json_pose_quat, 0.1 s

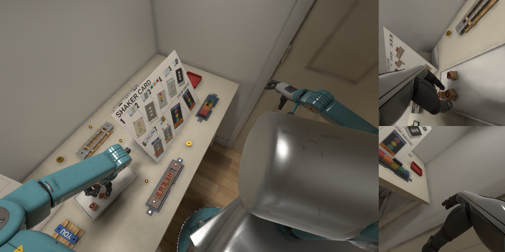R 398 -522 931, 29 -25 -92, 95 -7 32, 96, tips 15 -12 123, 21 106 124, 4 106 125. L 442 324 844, -33 19 -92, -50 -86 0, 19, tips 15 -23 124, 15 -70 126, 6 -44 74. Base. Camera 167 146 1528, 43 -33 -84, -55 -83 4
{"right": {"position": [0.398, -0.522, 0.931], "rotation": [0.195, 0.731, 0.654, 0.025], "gripper": 0.096, "thumb": [0.015, -0.012, 0.123], "index": [0.021, 0.106, 0.124], "middle": [0.004, 0.106, 0.125]}, "left": {"position": [0.442, 0.324, 0.844], "rotation": [0.049, -0.947, 0.256, 0.187], "gripper": 0.019, "thumb": [0.015, -0.023, 0.124], "index": [0.015, -0.070, 0.126], "middle": [0.006, -0.044, 0.074]}, "base": [0.000, 0.000, 0.000]}

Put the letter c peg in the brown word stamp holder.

{"left": {"position": [0.442, 0.325, 0.834], "rotation": [0.050, -0.947, 0.256, 0.187], "gripper": 0.017, "thumb": [0.015, -0.025, 0.124], "index": [0.015, -0.067, 0.125]}}
